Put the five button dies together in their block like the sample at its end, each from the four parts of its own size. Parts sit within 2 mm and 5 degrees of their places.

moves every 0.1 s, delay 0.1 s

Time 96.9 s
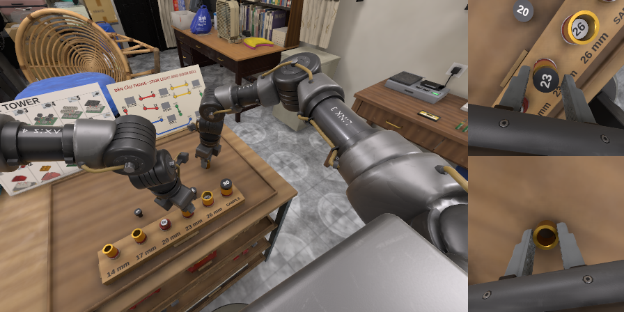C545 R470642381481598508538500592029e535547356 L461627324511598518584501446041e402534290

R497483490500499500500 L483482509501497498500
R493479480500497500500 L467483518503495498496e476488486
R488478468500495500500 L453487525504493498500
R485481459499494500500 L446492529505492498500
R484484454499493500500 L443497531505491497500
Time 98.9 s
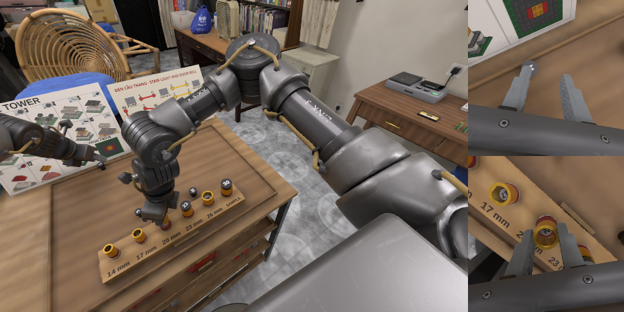C545 R446627315479598501505500600029e508535345 L371628375505585552600500491037e379552279

L491506507
hold
hold
hold
hold
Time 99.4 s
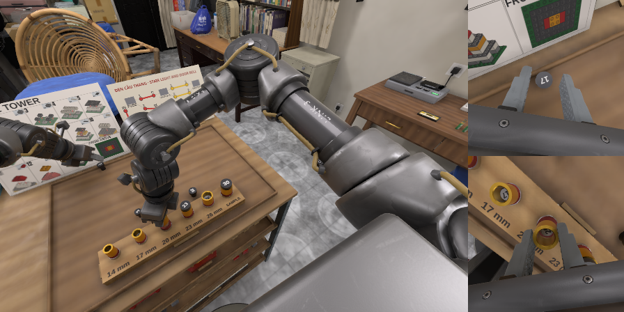C545 R446627314479598501505500600029e507536345 L365631378503584554600500495037e383557282

R500500500
hold
L501500500
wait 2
R501502500 L500504500
R501505500 L500509500
R500506500 L501514500
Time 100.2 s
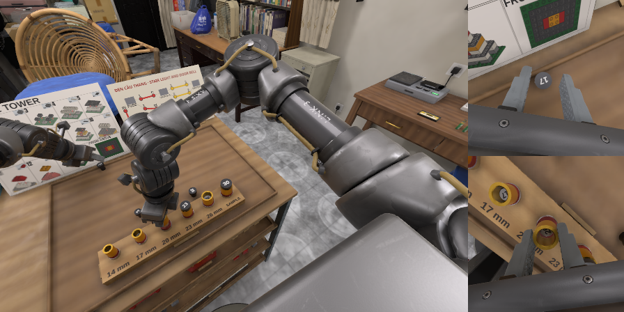C545 R446628315479598501505500600029e507536345 L365632379503584554600500495037e383557282

R500506500 L501516500
R500506500 L500514500
R500506499 L499511500
R500505500 L500507500
R500504500 L500505500
